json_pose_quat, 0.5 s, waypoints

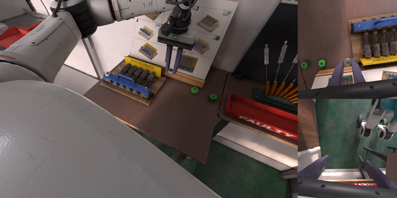R 330 -345 224, 0 0 -100, 0 100 0, 128. L 542 242 102, 0 0 -100, -17 99 0, 25. Base. Head 38 52. Camera 129 46 453, 49 38 -78, 62 -79 0
{"right": {"position": [0.330, -0.345, 0.224], "rotation": [0.000, 0.000, -1.000, 0.000], "gripper": 0.128}, "left": {"position": [0.542, 0.242, 0.102], "rotation": [0.000, -0.084, 0.996, 0.000], "gripper": 0.025}, "base": [0.000, 0.000, 0.000], "head": [0.663, 0.902]}

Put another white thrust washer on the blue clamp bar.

{"right": {"position": [0.330, -0.344, 0.224]}, "left": {"position": [0.438, 0.274, 0.104], "rotation": [0.001, -0.084, 0.996, -0.001], "gripper": 0.000}}
